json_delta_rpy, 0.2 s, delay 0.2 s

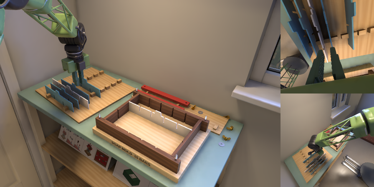R 997 240 105, -1 -1 -100, 93 -38 0, 17. Base. Camera 256 -281 632, 80 24 -55, 31 -95 3

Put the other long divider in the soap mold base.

{"arm": {"position": {"x": 3.1, "y": 21.1, "z": -9.9}}}
